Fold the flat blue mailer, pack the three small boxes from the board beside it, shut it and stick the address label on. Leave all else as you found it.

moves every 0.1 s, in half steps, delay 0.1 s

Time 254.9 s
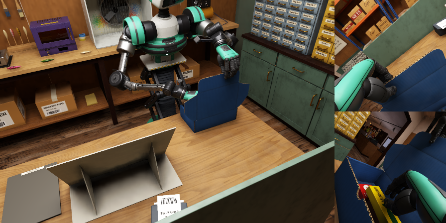C535 R540675504553582480577443472006t515536623i521557625m504557625r487557621l472559609e422657558 L559624490508597476468526591000t515462624i521448625m504448624r488449622l472447609e583622592

L494506514476500492500t504468484i498516493m501508497r501506497l502502499
Rt500480504 L491510522466502488500t505465482i498517492m501508496l502503499
L490512527463504488500
L491518522463504488500
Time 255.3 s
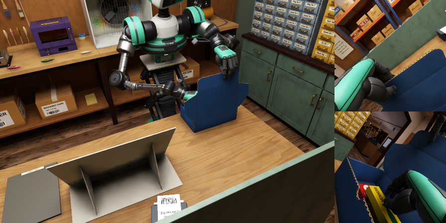C535 R540675504553582480577443472005t515537624i521557625m504557625r487557621l472559609e422657558 L558625493513592462470540587000t516462624i526449625m504449624r488449622l473447609e587627596

Rt500480503 L493524515462504489500
L496530510462506489500e523542550
L497536508462506489500e520542550
L497544511463506491500t504467483i496519491m500508496
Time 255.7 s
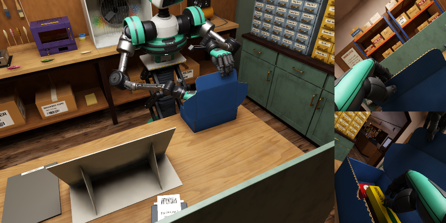C535 R540675504553582480577443472005t515537624i521557625m504557625r487557621l472559609e422657558 L556626497519576438478564573000t516460623i523448625m505449624r488449622l473446610e593636606

L495552515463504491500
Rt502480503 L494558514462502492500
L498564507462500492500
L501558499470500495500t502483493i500511496m501505498r500503499l499500500
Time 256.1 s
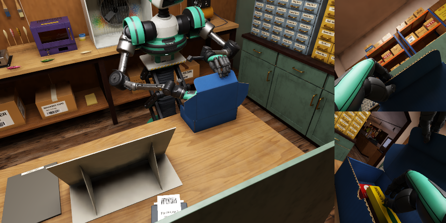C535 R540675504553582480577443472005t514537624i521557625m504557625r487557621l472559609e422657558 L555631501522551417488586550000t515458623i520446626m503447625r488448622l473448609e593649619

L504546496483500497500t500499500i501500500m501500500r500500501l500498501
L507536496493500498500t500499499i500498500m500499500r500499500l500497501
L509532497497500500500t500499499i499498500m500499500r500499500l500497500
Rt501480502 L510526499497500500500t500498499i499501500m500501500r500501499l500499500
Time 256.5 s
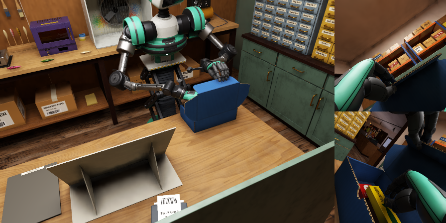C535 R540675504553582480577443472005t515538624i521557625m504557625r487557621l472559609e422657558 L555637501523539411491592538003t515461624i521443626m504444625r487446623l473447610e592653622

L511526500497500500500t500499499i500501499m500501499r500501499l500498500
L514526500499500501500t500505500i500494500m500496499r500494499l500492500e504500510
L514526500499498501500t500513500i500489498m500491498r500488498l500487500
L514524500497498500500t500507500i500495498m500497498r501494498l499492500
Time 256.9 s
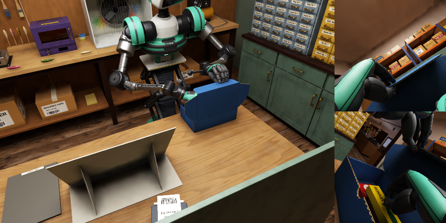C535 R540675504553582480577443472005t516537623i521557625m504557625r487557621l472559609e422657558 L555640502522537410492593536008t515463624i521441626m504440626r487442623l473443609e592654623

L510524499497500500500t500508501i500493498m500494499r501492498l500493500
Rt501482503 L511528495497500500500r501493499l499495500
Rt501482504 L512538489494498500500t500506501i500493499m500494500r501489499l500492500
L512542480494498500500t500505500i500495499m500497499r500491500l500493500
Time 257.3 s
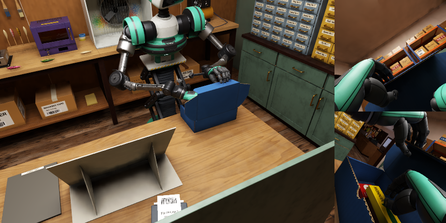C535 R540675504553582480577443472005t516537623i521557625m504557625r487557621l472559609e422657558 L557643502523533408493595532032t515474624i521428625m504427625r488429620l473431610e591655625

Rt500482504 L513542473r500497501
L515536469m500504499r499502501
Rt500483503 L515530466t500501500i500502501m500508499r499504501
L513522471i500503501m500510499r499505500
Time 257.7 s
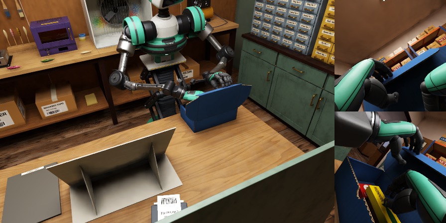C535 R540675504553582480577443472005t515537624i521557625m504557625r487557621l472559609e422657558 L559649498523530407493595529042t515478624i521424624m504419625r488423621l473425609e588656622

Li500503501m500511499r500505500
L506510492i500503501m500511499r500504500
Lm500510499
Lm500510498r500499500
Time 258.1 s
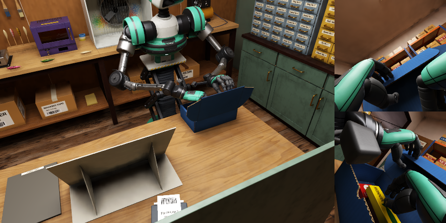C535 R540675504553582480577443472005t515537624i521557625m504557625r487557621l472559609e422657558 L560650495523530408493595529038t515479624i521427625m504424626r487428622l473425609e588656621

Lm500509498r500499500
Lr500499500
Lm500507498
hold
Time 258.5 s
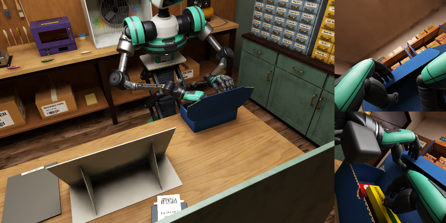C535 R540675504553582480577443472005t515537624i521557625m504557625r487557621l472559609e422657558 L560650495523530408493595529036t515479624i521428626m504428625r487427622l473425609e588656621

hold
Lm500505499
Rt500483503 Lm500504500
hold
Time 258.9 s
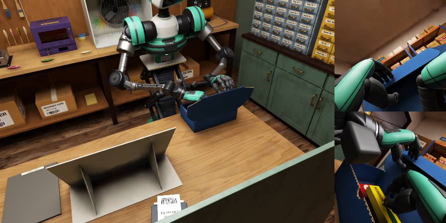C535 R540675504553582480577443472005t515537624i521557625m504557625r487557621l472559609e422657558 L560650495523530408493595529035t515479624i521428626m504430625r487427622l473425609e588656621

Lm500503500
Lm500502499
Rt500484503
hold
Lm500502500
Lm500501500
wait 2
Lm500501500
hold
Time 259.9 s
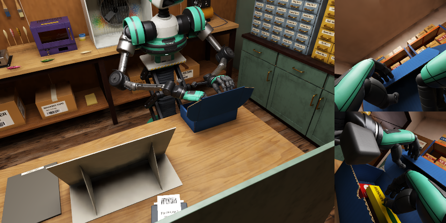C535 R540675504553582480577443472005t515538624i521557625m504557625r487557621l472559609e422657558 L560651495523530408493595530036t515479624i521428626m504428625r487427622l473425609e588656621

hold
L495492515504500501500t500497500i500502500m500501500r500502500l499502500
L491480534508502503500t501490498i500506499m500503499r500506500l499506500e522492523
L489476549513502504500t501488498i500506499l500506500e532486533
L493482556518504505500t500495499i500502499m500502500
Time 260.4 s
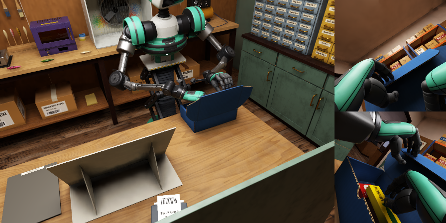C535 R540675504553582480577443472004t516538624i521557625m504557625r487557621l472559609e422657558 L558648502522535409491594534025t516470623i521432625m504429625r487432622l472430610e592655626

L496486562525504506500
L499490565531504506500t500502500
L506494561534504506500t500499500i500502500m500503500l500501500
L513500551535506508500r500501500l500502500
